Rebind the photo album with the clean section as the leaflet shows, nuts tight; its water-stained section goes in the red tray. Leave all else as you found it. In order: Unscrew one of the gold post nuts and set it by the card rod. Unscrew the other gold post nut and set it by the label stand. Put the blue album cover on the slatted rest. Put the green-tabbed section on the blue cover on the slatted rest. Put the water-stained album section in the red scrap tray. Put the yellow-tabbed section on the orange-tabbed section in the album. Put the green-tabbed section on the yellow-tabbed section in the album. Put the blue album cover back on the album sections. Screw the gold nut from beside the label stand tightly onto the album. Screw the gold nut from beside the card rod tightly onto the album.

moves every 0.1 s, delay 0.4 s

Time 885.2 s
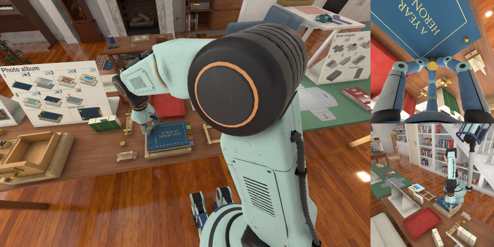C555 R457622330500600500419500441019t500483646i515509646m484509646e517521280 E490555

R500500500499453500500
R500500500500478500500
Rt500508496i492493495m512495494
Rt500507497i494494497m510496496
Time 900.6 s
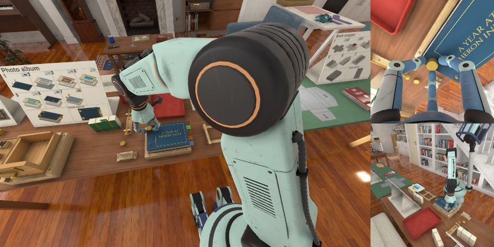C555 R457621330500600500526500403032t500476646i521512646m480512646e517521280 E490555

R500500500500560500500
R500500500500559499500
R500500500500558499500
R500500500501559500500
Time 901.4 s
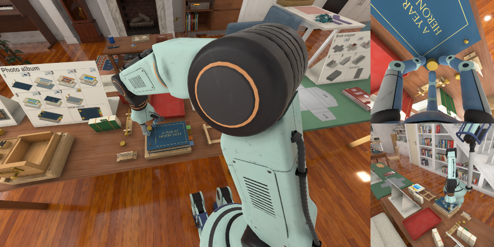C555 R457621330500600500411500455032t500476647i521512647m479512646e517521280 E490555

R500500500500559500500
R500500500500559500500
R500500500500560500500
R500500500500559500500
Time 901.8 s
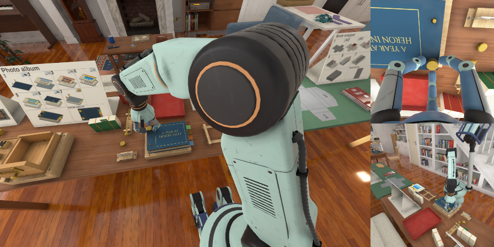C555 R457621330500600500409500541032t500476647i521512647m479512646e518521280 E490555

R500500500501558499500
R500500500501558499500
R500500500500560500500
R500500500500559500500
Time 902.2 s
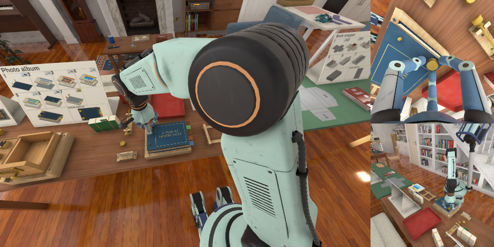C555 R457621330500600500475500597032t500476647i521512647m479512646e517521280 E490555

R500500500501560500500
R500500500501560500500
R500500500501560500500
R500500500500559500500
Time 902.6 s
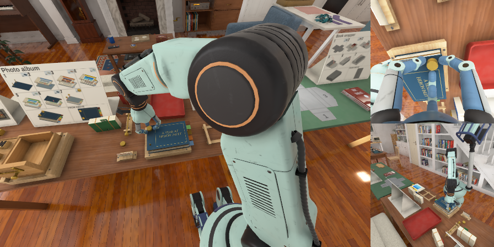C555 R457621330500600500559500581032t500476647i521512647m479512646e517521280 E490555

R500500500500555500500t500506500i496498500m503498501
R500500500500535500500
Rt500506500i496497500m504498500
Ri495497500m505497500
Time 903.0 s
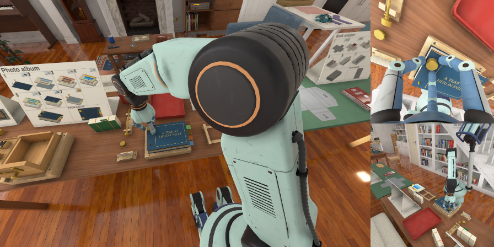C555 R457621330500600500600500504032t500476647i521512647m479512646e517521280 E490555

Rt500500499m505497500
Ri499500500m505497500
Rt500506498i495497497m505497497
Rt500511496i490494494m509495494
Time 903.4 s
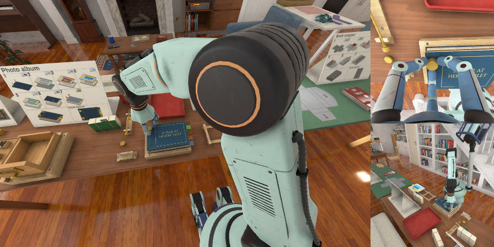C555 R457621330500600500593500463024t500481647i517510647m482511647e518521280 E490555

R500500500500496500500i489494494m509495494
R500500500500476500500i490494495
R500499500500455500500
R500499500500445500500i490493495m510495495
R500499500500443500500t500510495i489491494m512495494
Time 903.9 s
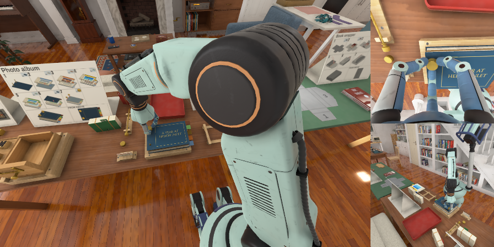C555 R457621330500600500593500464020t500482647i516509647m484509647e518521280 E490555

R500499500500442500500t500511495i488491493m514494493
R500500500499441500500t500512495i488490493
R501499500499442500500m514493493
R501499500500442500500
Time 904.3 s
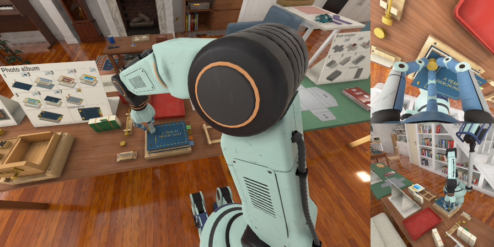C555 R457621330500600500596500529020t500482647i515510646m484509646e517521280 E490555

R500499500500442501500
R500499500499442500500
R500500500499443500500
R500500500500442500500
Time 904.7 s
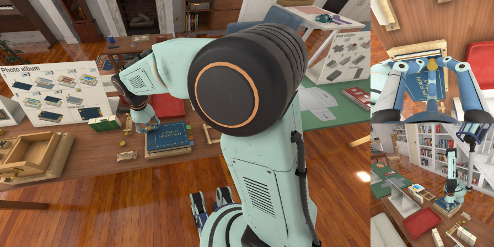C555 R457621330500600500539500592020t500483647i515509646m484509646e517521280 E490555

R500499500500443500500
R500499500499443500500
R500500501499443500500
R500500500500443500500
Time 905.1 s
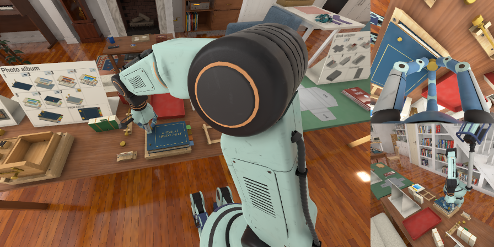C555 R457621330500600500455500589019t500483647i515509646m484509646e517521280 E490555

R500499500500443501500
R500499500499442500500
R500499500500441500500
R499500500500441500500
